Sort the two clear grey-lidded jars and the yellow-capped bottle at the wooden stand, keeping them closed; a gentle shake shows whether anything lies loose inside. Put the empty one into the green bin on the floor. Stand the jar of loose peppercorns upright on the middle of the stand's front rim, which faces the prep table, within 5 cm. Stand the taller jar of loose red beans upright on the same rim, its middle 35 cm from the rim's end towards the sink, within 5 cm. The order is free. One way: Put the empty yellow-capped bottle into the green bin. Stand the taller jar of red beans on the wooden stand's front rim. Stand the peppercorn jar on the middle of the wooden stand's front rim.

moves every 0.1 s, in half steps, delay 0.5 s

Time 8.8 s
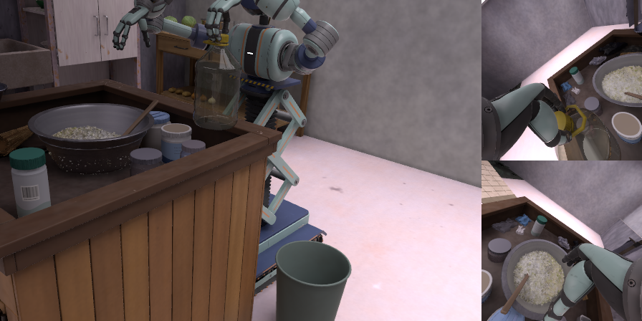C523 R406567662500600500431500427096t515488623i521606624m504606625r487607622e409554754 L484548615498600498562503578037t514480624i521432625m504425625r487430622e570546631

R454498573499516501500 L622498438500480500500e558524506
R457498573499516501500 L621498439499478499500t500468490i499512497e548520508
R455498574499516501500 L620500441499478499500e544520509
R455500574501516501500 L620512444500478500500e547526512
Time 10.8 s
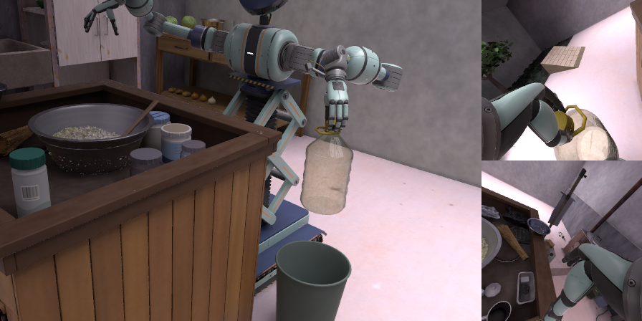C523 R356567737492600498403492476096t515488623i521606624m504606625r487607622e403565812 L577609587500600497491503600037t515480624i521432625m504425625r487431621e640581662

R499500507500502500500 L515616571501488501500
R501498501 L512616565500490500500e488500472
L510620555500492500500
L509622545500492500500e455492414
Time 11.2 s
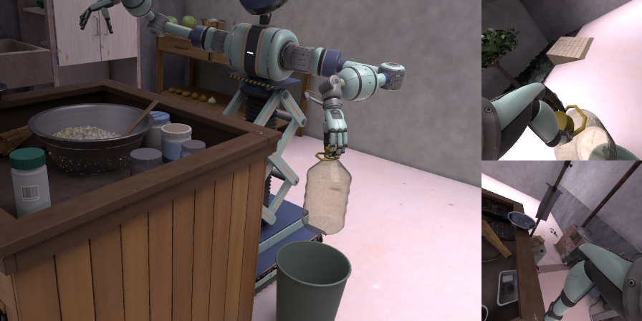C523 R346567751490600499402490486096t515488623i521606624m504606625r487607622e405566820 L582638601501600496480504598037t515480624i521432625m504425625r488430621e648582675

L507624535500494500500e435488386
L507630524500496500500e414514376
L504632516500496500500
L501634507
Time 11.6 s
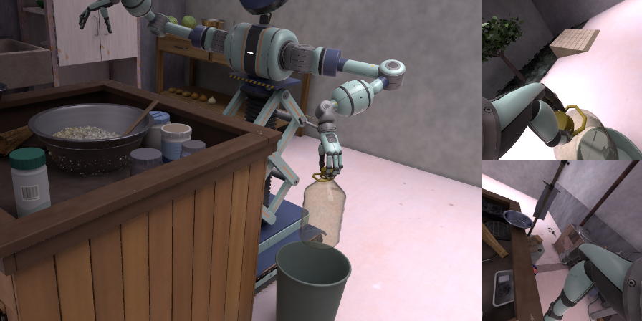C523 R346567752490600499401490487096t515488623i521606624m504606625r487607622e405566821 L584661613501600497473503596037t515480624i521432625m504425625r488430621e648582676

L500632503e403580425
L501630501e412592450
L500628503e428600477
L499628501e435610498
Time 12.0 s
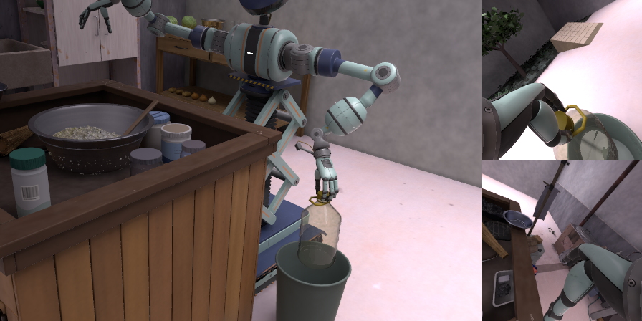C523 R346567752490600499401490487096t515488623i521606624m504606625r487607622e405567820 L586689620502600497470503595037t515480624i521432625m504425625r488430621e637581658

L500630503e439614513
L501630501e438614526
L501626499e441614543
L501612499e450606557
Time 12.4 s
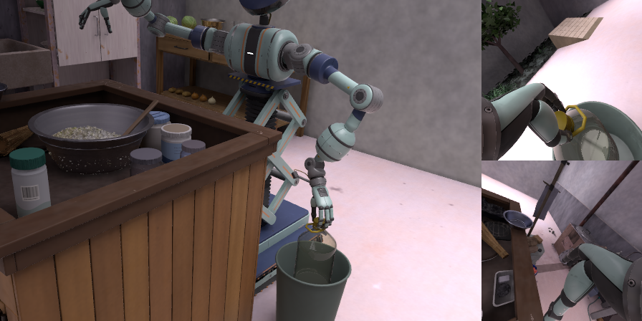C523 R346567751490600499401490487096t515488623i521606624m504606625r487607622e405567820 L586718620501600497469503595037t515480624i521432625m504425625r488430621e619596643

L501598499e451600567
L501578499497500500500e454584564
L501558499e454566556
L503542497e455550543
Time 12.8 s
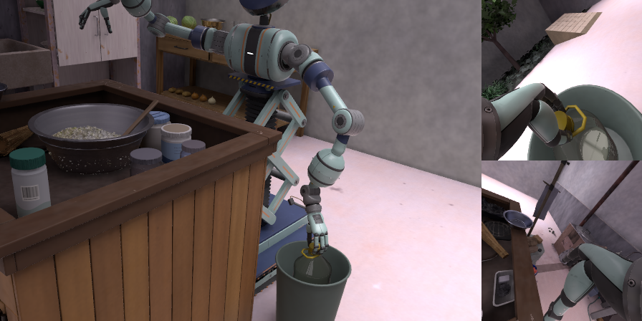C523 R346567751490600499401490487096t515488623i521606624m504606625r487607622e405567820 L585751620501600498469503595037t515480624i521432625m504425625r488430621e604626648

L501530499e455540534
L501516501
L500508503t503467489i499514495m500511497r500503500
hold
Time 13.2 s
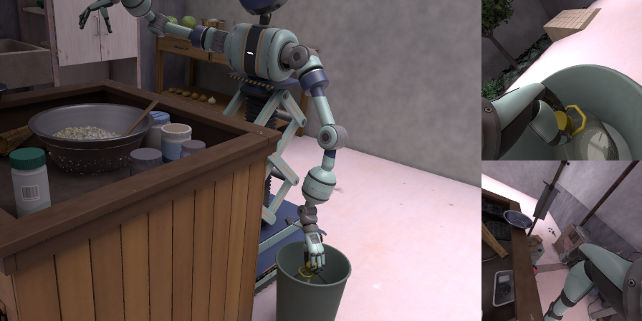C523 R346567752490600499401490487096t515488623i521606624m504606625r487607622e405567820 L585769620501600497469503595037t515480624i521432625m504425625r488430621e596644661

hold
hold
hold
hold
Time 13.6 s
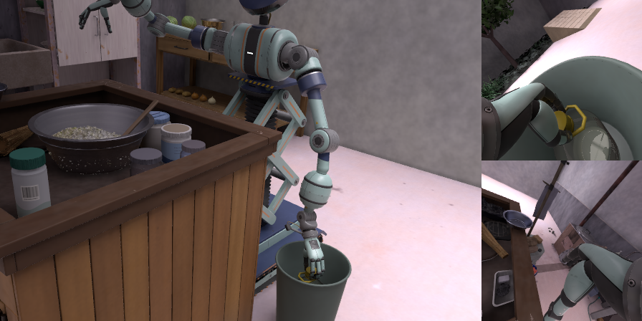C523 R346567752490600499401490487096t515488623i521606624m504606625r487607622e405567820 L586773620501600496469504595037t515481624i521432625m504425625r488430621e592648665

R507494499
hold
hold
hold
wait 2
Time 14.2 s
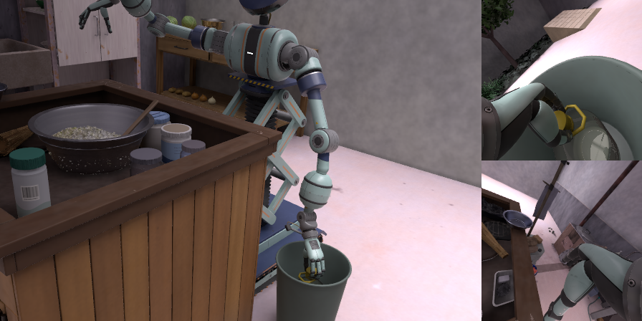C523 R346567752490600499401490487096t515488623i521606624m504606625r487607622e405567820 L586773620502600496469504595036t516480624i521432624m504425625r487430621e592648665

hold
hold
hold
hold
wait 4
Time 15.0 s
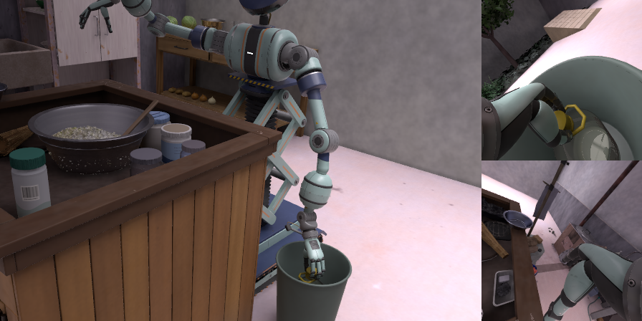C523 R346567752490600499401490487096t515488623i521606624m504606625r487607622e405567820 L586773620502600496469504595036t516480624i521431624m504424625r487430621e592648665

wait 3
L497506506t501474493i499512497m501510498
L497504506t500490498i500505499m500504499r500501500
L497502506t500501500i500499500m499500500r500499500
Lm500499500
R503498500 Lr500499500
L497500503t500501500i500499500m501499500r500499500
Lt500502500i500498500m500498500r500497500
Lt500507500i500492500m500494500r501491500
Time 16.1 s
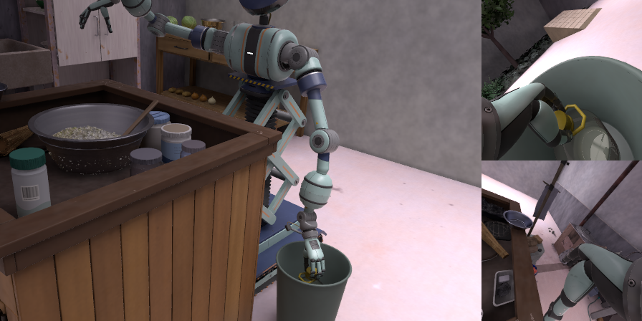C523 R346567752490600499401490487096t515488623i521606624m504606625r487607622e405567820 L586773620502600496469504595037t516480624i521431624m504424625r487430621e592648665

Lt499509500i499486501m500491500r501488501
Lt499510500i500486501m500489500r501486500
Lt499510501i500485501m500489500r500488500
Lt500511501i500486500m500489500r500489500
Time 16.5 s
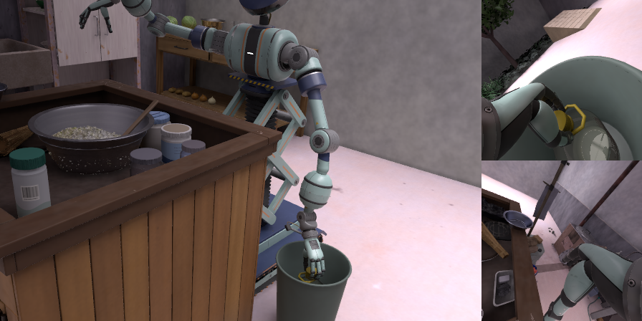C523 R346567751490600499401490487096t515488623i521606624m504606625r487607622e405567820 L586773620502600497469504595042t516482624i521429624m504422625r486428621e592648665

L501498501t500511500i500486499m500489500r500489500
Lt500511500i500488499m501489500r500490500
Lt500510499i500491499m501491500r500491500
Lt500507499i500496500r500493500
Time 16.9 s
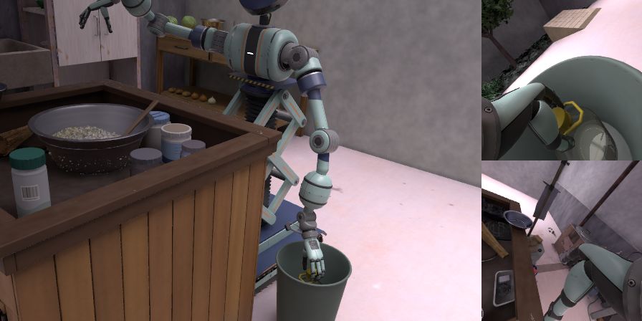C523 R346567751490600499401490487096t515488623i521606624m504606625r487607622e405567820 L586773620501600497469504595067t515493624i521413625m503410625r487412621e592648665

Lr500495500
L501490501
L501474501m500501500
L501452501
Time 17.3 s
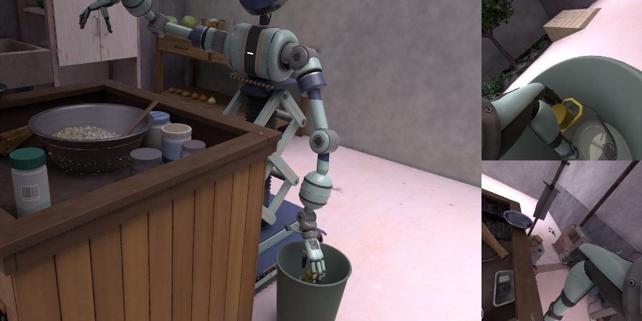C523 R346567751490600499401490487096t515488623i521606624m504606625r487607622e405567820 L586773620501600497469503595094t515507624i521397625m504397625r487401622e592648665

L501430501
L501412501
L503396500e556418451
L501386496501502501500e550410454
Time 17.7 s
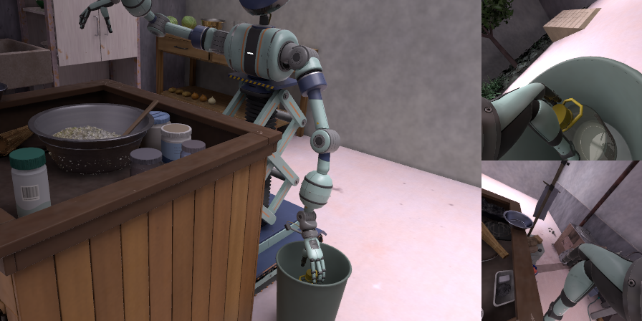C523 R346567751490600499401490487096t515488623i521606624m504606625r487607622e405567820 L585772620501600497469503595096t515511623i521395624m504394625r487395622e592647665

L498382487501504501500e548408463
L494384477501506501500e542412471
L490388468500508500500
L487388459500510500500
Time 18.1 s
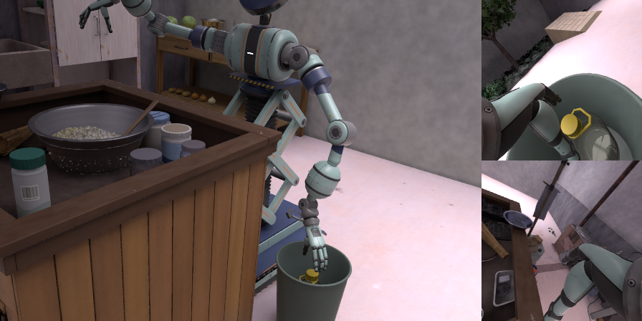C523 R346567751490600499401490487096t515488623i521606624m504606625r487607622e405567820 L585756620501600496469504595096t515511623i521395624m504395625r487394622e605635657

L484392451500512500500
L483396446501514501500
L481398445501514501500
L481396442500514500500
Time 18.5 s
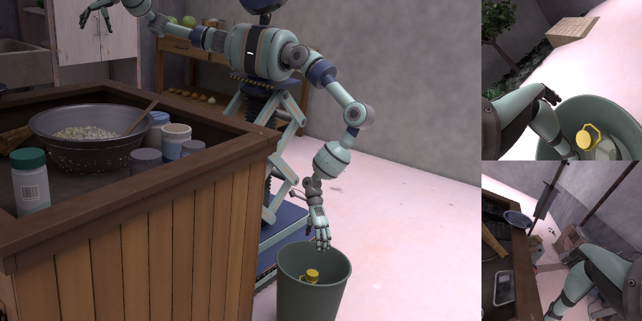C523 R346567751490600499401490487096t515488623i521606624m504606625r487607622e405567820 L584731616501600497472503596096t515511623i521395624m504395625r487394622e617615649

L481396445500514500500
L481396451500514500500
L481394454500514500500
L478392456500514500500
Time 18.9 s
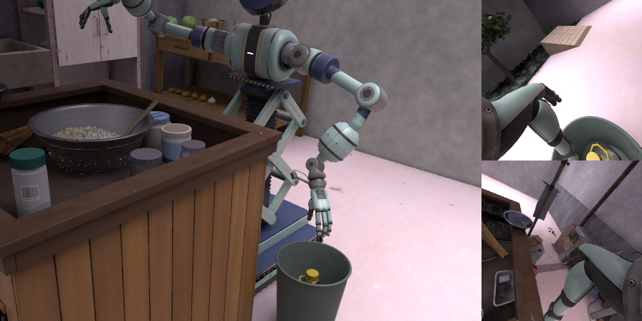C523 R346567751490600499401490487096t515488623i521606624m504606625r487607622e405567820 L580708605501600497481503598096t515511623i521395624m504395625r487394622e624597647

L477390461500514500500
L477390463500514500500
L477388466500516500500
L476388471500516500500
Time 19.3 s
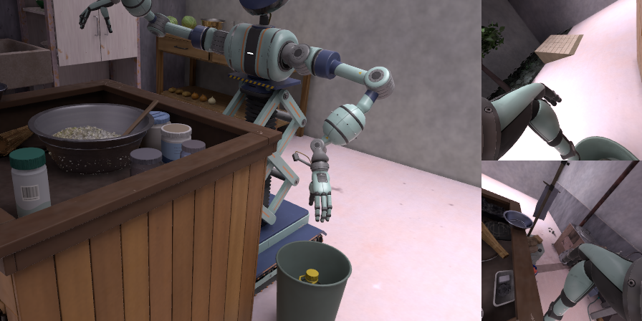C523 R346567751490600499401490487096t515488623i521606624m504606625r487607622e405567820 L576685594501600497491503600096t515511623i521395624m504395625r487394622e630583649

L476388476499516501500
L476386479499516501500
L474384483500516500500
L473384485500514500500
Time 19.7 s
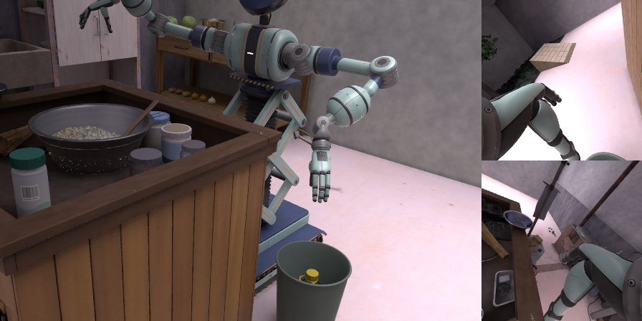C523 R346567751490600499401490487096t515488623i521606624m504606625r487607622e405567820 L570658584500600497503503600096t515511623i521395624m504395625r487394622e634573654

L474386486500514500500
L472386486500516500500
L462390488500518500500
L446398492500518500500
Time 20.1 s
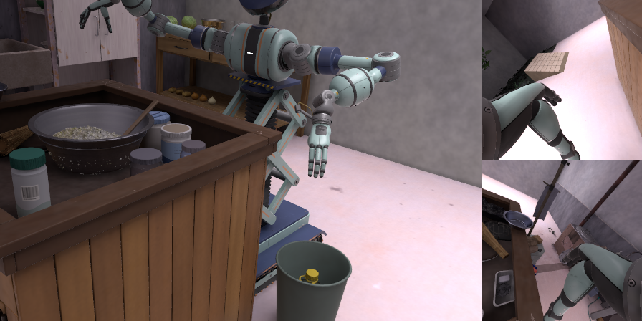C523 R346567751490600499401490487096t515488623i521606624m504606625r487607622e405567820 L564636580500600497514503599096t515511623i521395624m504395625r487394622e635570656

Re493498479 L425418499499518499500e414550422
L405440505499516499500e400540419
L391464511497516500500e393536426
L386488517500514500500
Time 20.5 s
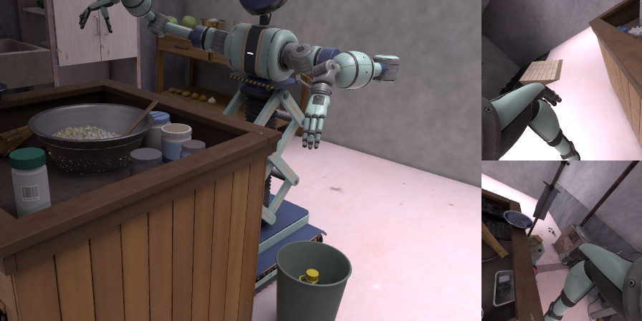C523 R346567751490600499401490487096t515488623i521606624m504606625r487607622e405567820 L556609576499600497526503596096t515511623i521395624m504395625r487394622e632573652

L384504518500514500500
L384508518499512501500
L386510520499512501500
L384510521500512500500
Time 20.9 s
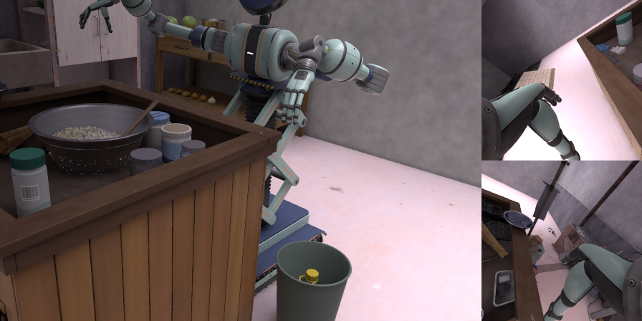C523 R346567751490600499401490487096t515488623i521606624m504606625r487607622e405567820 L540596576499600497537503593096t515511623i521395624m504395625r487394622e621579642

L384510521500514500500
L386512520499512501500e391506483
L388520519499512501500
L396534518499510501500
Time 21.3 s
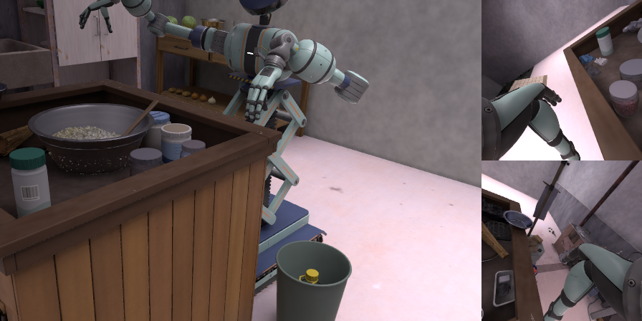C523 R346567751490600499401490487096t515488623i521606624m504606625r487607622e405567820 L515597579499600497546503589096t515511623i521395624m504395625r487394622e601584631

L411550516499506501500
L429558515499504501500
L453550510
L475536509
